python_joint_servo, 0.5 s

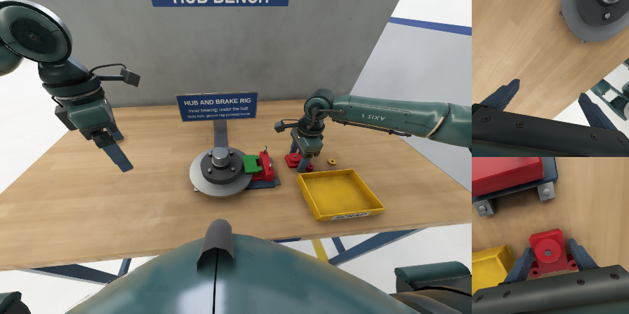R joints 91 53 -98 103 -92 82 -40, 460 -249 12, 1 0 -100, 100 0 1, 66. L joints 109 56 -90 115 107 -100 0, 392 229 168, 0 0 -100, -87 -50 0, 110. Torso joints 343. Base. Head -5 46. Camera 110 -7 412, 69 -6 -72, -9 -100 0
right.servo_j([1.589, 0.925, -1.713, 1.804, -1.599, 1.440, -0.693])
right.gripper.move(0.066)
left.servo_j([1.900, 0.979, -1.567, 2.005, 1.859, -1.747, 0.004])
left.gripper.move(0.110)
torso.move(0.343)
base.move(0.000, 0.000, 0.000)
head.move(-0.089, 0.803)

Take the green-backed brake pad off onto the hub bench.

right.servo_j([1.652, 0.930, -1.698, 1.817, -1.550, 1.497, -0.689])
